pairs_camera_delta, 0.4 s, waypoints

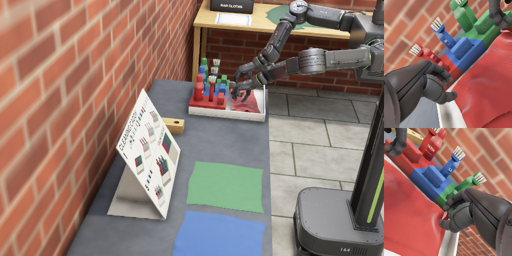R 244 -224 2262, -23 83 51, -97 -21 -11, 21, tips 13 23 104, 20 56 105, 5 56 105, -8 34 55, -18 32 50. L 220 -133 2104, -23 83 51, 94 32 -10, 21, tips 13 -23 104, 20 -56 105, 5 -56 105, -8 -34 56, -18 -32 50. Base. Camera 996, 4 -87 -50

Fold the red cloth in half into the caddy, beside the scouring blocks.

R: position x=+33 y=-7 z=+0 rotation rx=-2.1 ry=+8.8 rz=-7.6 grip=+1 thumb thumb_x=+0 thumb_y=+0 thumb_z=+0 index index_x=+0 index_y=+0 index_z=+0 middle middle_x=+0 middle_y=+0 middle_z=+0 ring ring_x=-1 ring_y=+0 ring_z=+0 little little_x=+1 little_y=+0 little_z=+0 | L: position x=+30 y=+1 z=-14 rotation rx=-0.7 ry=+2.0 rz=-11.4 grip=-1 thumb thumb_x=+0 thumb_y=+0 thumb_z=+0 index index_x=+0 index_y=+0 index_z=+0 little little_x=+0 little_y=+0 little_z=+0 | base forward=+0 left=+0 turn_left=+0.0
